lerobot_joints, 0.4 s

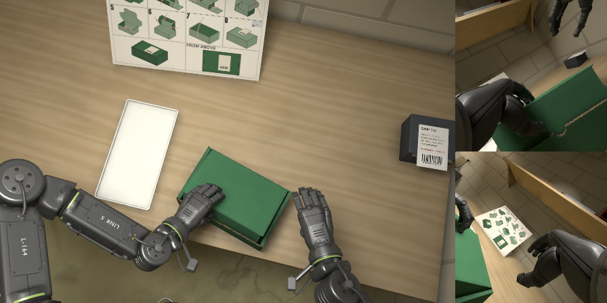R joints 76 63 -85 127 16 -30 64, 528 -100 1041, 53 34 -78, 59 52 62, 42, tips 13 12 105, 18 67 105, 3 67 106, -10 67 102, -24 69 92. L joints 89 46 -119 136 -5 -72 116, 471 75 944, 45 -26 -85, -87 8 -49, 44, tips 13 -12 105, 18 -67 105, 4 -70 105, -11 -71 102, -23 -68 92. Torso joints 711. Base. Camera 270 -46 2043, 29 13 -95, 42 -91 0
{"right_j1.pos": 76.4, "right_j2.pos": 62.7, "right_j3.pos": -85.1, "right_j4.pos": 127.3, "right_j5.pos": 16.1, "right_j6.pos": -29.8, "right_j7.pos": 64.0, "right_grip.pos": 53, "right_thumb_x.pos": 12.8, "right_thumb_y.pos": 11.9, "right_thumb_z.pos": 104.9, "right_index_x.pos": 17.9, "right_index_y.pos": 66.7, "right_index_z.pos": 105.3, "right_middle_x.pos": 3.1, "right_middle_y.pos": 67.4, "right_middle_z.pos": 105.6, "right_ring_x.pos": -10.3, "right_ring_y.pos": 67.3, "right_ring_z.pos": 102.1, "right_little_x.pos": -23.6, "right_little_y.pos": 69.2, "right_little_z.pos": 91.7, "left_j1.pos": 89.0, "left_j2.pos": 46.1, "left_j3.pos": -119.0, "left_j4.pos": 136.3, "left_j5.pos": -4.5, "left_j6.pos": -72.1, "left_j7.pos": 116.3, "left_grip.pos": 54, "left_thumb_x.pos": 12.7, "left_thumb_y.pos": -12.2, "left_thumb_z.pos": 104.6, "left_index_x.pos": 17.6, "left_index_y.pos": -67.1, "left_index_z.pos": 105.5, "left_middle_x.pos": 3.6, "left_middle_y.pos": -69.9, "left_middle_z.pos": 105.4, "left_ring_x.pos": -10.6, "left_ring_y.pos": -70.5, "left_ring_z.pos": 102.0, "left_little_x.pos": -22.7, "left_little_y.pos": -68.0, "left_little_z.pos": 91.9, "t1.pos": 711.2, "forward.pos": 0.0, "left.pos": 0.0, "turn_left.pos": 0.0}

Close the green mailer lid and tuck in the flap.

{"right_j1.pos": 76.5, "right_j2.pos": 62.7, "right_j3.pos": -85.2, "right_j4.pos": 127.3, "right_j5.pos": 16.2, "right_j6.pos": -29.8, "right_j7.pos": 64.0, "right_grip.pos": 52, "right_thumb_x.pos": 12.8, "right_thumb_y.pos": 12.2, "right_thumb_z.pos": 104.7, "right_index_x.pos": 17.7, "right_index_y.pos": 66.5, "right_index_z.pos": 105.3, "right_middle_x.pos": 3.1, "right_middle_y.pos": 67.5, "right_middle_z.pos": 105.6, "right_ring_x.pos": -10.3, "right_ring_y.pos": 67.5, "right_ring_z.pos": 102.2, "right_little_x.pos": -23.5, "right_little_y.pos": 69.3, "right_little_z.pos": 91.7, "left_j1.pos": 94.8, "left_j2.pos": 45.7, "left_j3.pos": -116.6, "left_j4.pos": 135.7, "left_j5.pos": 15.3, "left_j6.pos": -67.7, "left_j7.pos": 111.4, "left_grip.pos": 57, "left_thumb_x.pos": 12.7, "left_thumb_y.pos": -11.2, "left_thumb_z.pos": 104.6, "left_index_x.pos": 17.6, "left_index_y.pos": -68.1, "left_index_z.pos": 105.5, "left_middle_x.pos": 3.6, "left_middle_y.pos": -71.0, "left_middle_z.pos": 105.5, "left_ring_x.pos": -10.6, "left_ring_y.pos": -69.5, "left_ring_z.pos": 102.0, "left_little_x.pos": -22.7, "left_little_y.pos": -70.2, "left_little_z.pos": 91.9, "t1.pos": 711.0, "forward.pos": -0.1, "left.pos": 0.0, "turn_left.pos": 0.0}
